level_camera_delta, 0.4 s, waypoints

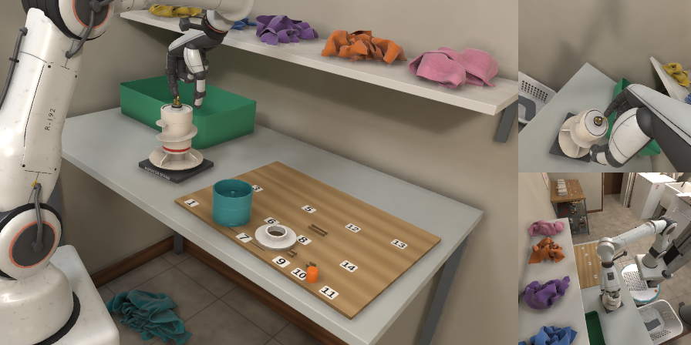R -162 352 1127, 0 100 0, -69 0 72, 48, tips 21 20 176, 20 116 178, 9 62 106, -14 57 94, -31 56 85. Base. Camera 572, 4 44 90, 100 -8 0

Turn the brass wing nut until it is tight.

R500499500500500500496t500503496i501497501m500500500r500500500l500500500 B500500500
